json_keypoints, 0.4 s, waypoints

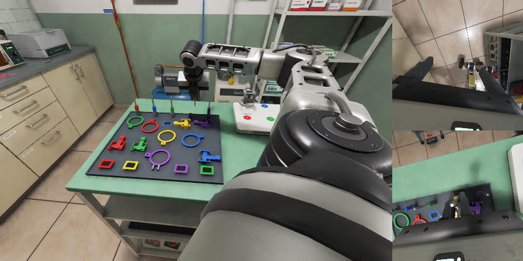R 435 -554 972, 22 -37 -90, -86 -51 0, 12. L 420 358 1068, 0 0 -100, 0 -100 0, 110. Base. Head -55 40. Camera 89 -69 1285, 44 -63 -64, -82 -57 0
{"right": {"points": [408.5, -509.0, 1080.4, 449.1, -545.4, 972.4, 421.6, -561.8, 972.3]}, "left": {"points": [420.4, 358.4, 1188.5, 420.5, 293.2, 1068.5, 420.5, 423.2, 1068.4]}, "base": [0.0, 0.0, 0.000], "head": [-0.958, 0.695]}

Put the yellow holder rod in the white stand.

{"right": {"points": [308.3, -601.6, 1130.0, 342.8, -641.9, 1021.9, 325.5, -652.0, 1022.0]}, "left": {"points": [420.1, 358.2, 1188.7, 420.2, 293.1, 1068.8, 420.2, 423.1, 1068.6]}, "base": [0.1, 0.1, 0.000]}
